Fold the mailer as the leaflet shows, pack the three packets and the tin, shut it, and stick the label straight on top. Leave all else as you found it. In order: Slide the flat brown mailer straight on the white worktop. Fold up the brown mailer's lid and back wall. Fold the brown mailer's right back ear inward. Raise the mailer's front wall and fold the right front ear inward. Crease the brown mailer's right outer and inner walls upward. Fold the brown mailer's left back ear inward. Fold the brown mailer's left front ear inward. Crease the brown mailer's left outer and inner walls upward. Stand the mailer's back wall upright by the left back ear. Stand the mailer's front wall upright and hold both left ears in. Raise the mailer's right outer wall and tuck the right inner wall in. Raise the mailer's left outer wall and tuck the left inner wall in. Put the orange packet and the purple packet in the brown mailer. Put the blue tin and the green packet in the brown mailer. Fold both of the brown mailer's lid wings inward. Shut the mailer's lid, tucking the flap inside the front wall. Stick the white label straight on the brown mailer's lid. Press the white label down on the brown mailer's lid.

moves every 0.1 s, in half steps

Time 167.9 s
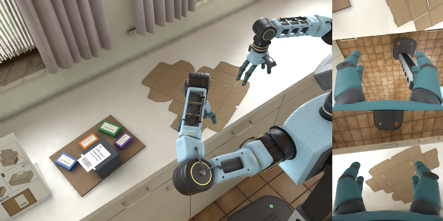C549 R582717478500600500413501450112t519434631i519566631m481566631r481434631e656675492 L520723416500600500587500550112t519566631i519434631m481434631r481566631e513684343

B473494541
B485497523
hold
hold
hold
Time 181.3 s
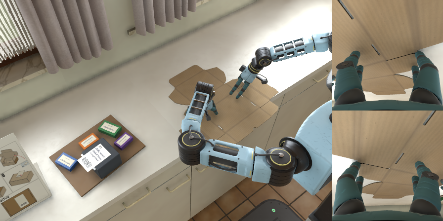C549 R581772516466593509454491412112t519435631i519566631m481566631r481434631e670692498 L531772477503596528402508481112t519566631i519434631m481434631r481566631e513711387

R543504460488500485500 L528504482499512496500
R532504471491500490500t500502501 L521504486
R520504482
Rt500501501
L505504497
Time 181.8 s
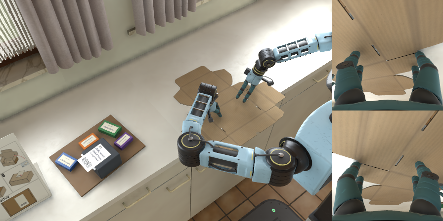C549 R587772511472596505453491412112t519435631i519566631m481566631r481434631e673691498 L534772474504596527401508486112t518566631i519434631m481434631r481566631e512711386

hold
hold
R501464510496502501500t501501500i500494500m500494500r500506500 L527480491502494499500
R498432525493506504500t501500500i500488500m500488500r500512500 L552460484502488501500
R497432552480522518500t500499500i500488500m500488500r500512500 L582458473503476505500
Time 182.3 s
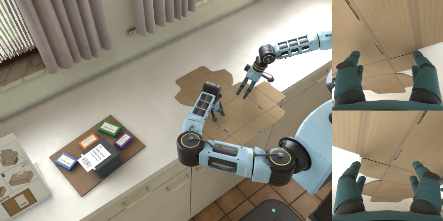C549 R587766513472596503451488413107t519435632i519558632m481558632r481442632e674690497 L539769473503596528402508482112t519562633i519434631m481434631r481566631e512710386

R499458575467538533500i500489500m500489500r500511500 L605474458502466508500t500502499
R501486593458550544500i500489500m500489500r500511500 L620490452503460512500t500504499e514488538
R502500603455556549500i500489500m500489500r500511500 L622498452503458512500e522490554
R503506598456556546500i500489500m500489500r500511500 L613508458505462511500t500503499e528520559
R501506591460552544500i500489500m500489500r500511500 L598516462504468509500e539608548
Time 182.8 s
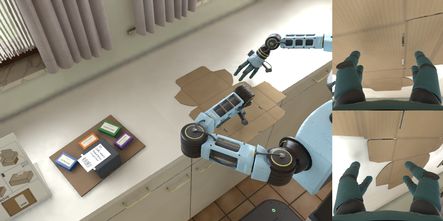C549 R586763531444583491435450443093t519434632i519543632m481543632r481457631e681699499 L561768465487595529410501457112t519566631i519434631m481434631r481566631e515709393

R500504587462552543500i500489500m500489500r500511500 L572522469503474505500e549656529
R498506589458554546500i500489500m500489500r500511500 L542526479e542634510
R498508596457558548500i500489500m500489500r500512500 L517528487e529582499
R499514599453560549500t499503500i500496499m500496499r500504499 L503526495
R498520589460552545500t499514501i500482495m500482495r500518495 L498524501
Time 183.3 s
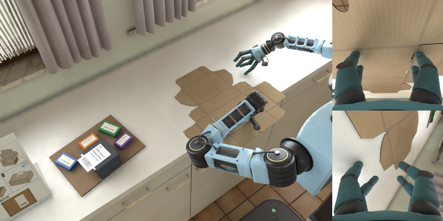C549 R586762550420559495441420488072t519442634i519530631m481530631r481471631e681711499 L569772461483594528414500449112t519566631i519434631m481434631r481566631e521730396

R497520561475534531500t499527501i500467487m500467487r500533487 L497522503
R497512530488518518500t499535497i500457477m500457477r500543477 L498520501
Rt500532494i500465480m500465480r500535480
Rt500525490i500482489m500478487r500521487 L500506494500500500500t499499501
Rt500499499i500533516m500521508r500478508 Lt499498501
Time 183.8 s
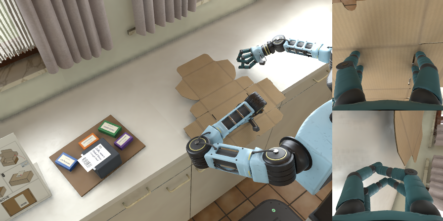C549 R585764556414550500450414501000t519482628i519487611m481505624r481495624e680717498 L569775461483595528414499448112t518567631i519434631m481434631r481566631e522731395

Ri500536518m500522508
hold
Ri500518506
hold
R499498496 L499500498502500499500
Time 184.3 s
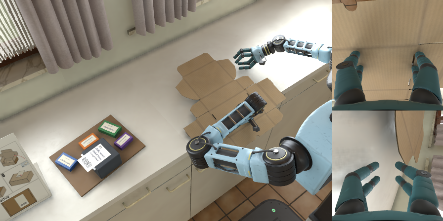C549 R585764556414550500450414501033t518475631i519524631m481526631r481474631e680717498 L569775461483595527414499448112t518567631i519434631m481434631r481566631e522731395

R497498497
Rm500499500 Lt501498500
Rr500501500
hold
Li500501500
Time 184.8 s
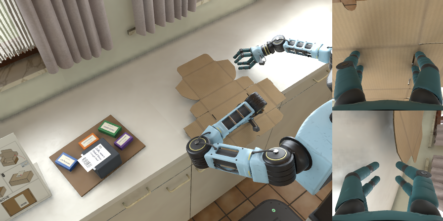C549 R585764556414550500450414501034t518475631i519525631m481526631r481474631e680717498 L569775461483595528414499448112t519566630i519434631m481434631r481566631e522731395

hold
R497498495t500503500i500498500m500497500r500503500 Lt500498501
R477488475t500506499i500490498m500490498r500509498 Li500501501
R453478452t500502500i500498500m500497500r500503500
R439476441t500508498i500487496m500486496r500513497
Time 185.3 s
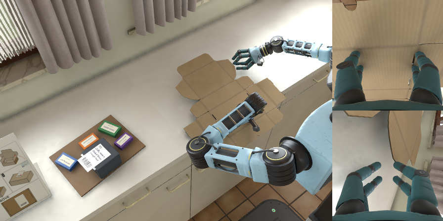C549 R580763552414550500450414501025t518479630i519520630m481520631r481479630e680716498 L569775461482595528414499448112t519566631i519434631m481434631r481566631e522731395

R438484444500498500500t500499501i500503501m500503501r500498501
R442492451t500498501 Lt500498501
R446498458502498501500 L499498502
R461504469507494504500m500506501 L488480518t500499501
R478510481514490507500 L475460538i500501500
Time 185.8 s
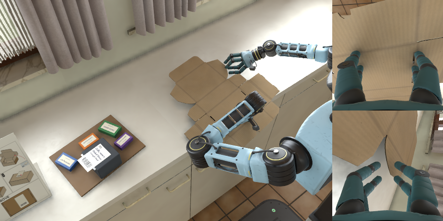C549 R570762544413549500451413498028t518478631i519522631m481523631r481478631e677714499 L568774463483595528415499448112t519565632i519434631m481434631r481566631e522731396

R492514492519486508500m500501500 L464462559
R499518496521486509500 L458480571500498500500
R502518499521484511500m500499500 L468502558t500501500i500499500
R504518499521484511500 L478516535t500501499
R503518497521484511500 L489524515t500501499
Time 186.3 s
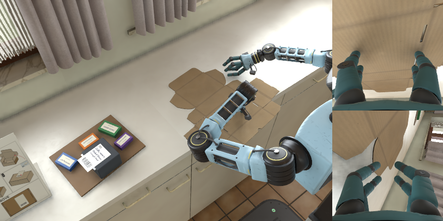C549 R569765544410544497457412480029t518478631i519522631m481523631r481478631e676720498 L561772474483595527415499447112t519565632i519434631m481434631r481566631e523728400

R503516497521486509500 L495526503
R501512498516490506500 L498520501
R501506498509494504500
R500504500 L498518501i500502500
hold
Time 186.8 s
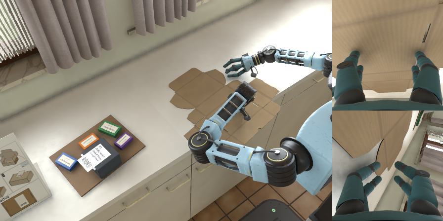C549 R570767543409541495462412470029t518478631i519522631m481523631r481478631e675724497 L561773474483595528415500447112t518566631i519433631m481434631r481566631e523729400

Li500502500
hold
Lt500499501i500502501
hold
R497500503
hold
Lt501499501i500503502
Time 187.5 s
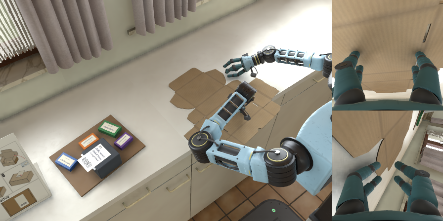C549 R569767543409541495462412470029t518478631i519522631m481523631r481478631e674724497 L561773475483595527415500447112t518567631i519433630m481434631r481566631e524729400

hold
Lt501498501
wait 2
R506476490520488507500t500506500i500495500m500494500r500505500 L498518499
R512450482542474512500
R520432474559460520500i500495500
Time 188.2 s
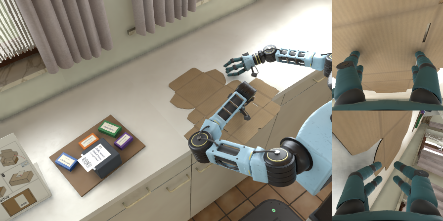C549 R570764542408539494466414461022t518482631i519520631m481519631r481481631e676724497 L561773475483595527415500448112t519567631i519433631m481434631r481566631e524729400

R523428469564450525500t500506500i500495500m500494500r500505500
R527430462565442527500t500506500i500495500m500494500r500505500 Li500504501
R531434459566438524500t500506500i500495500m500494500 Lt501497500
R533440452564438525500t500506500i500495500m500494500r500505500
R536444447562440525500t500506500i500495500m500494500r500505500 Li500504502
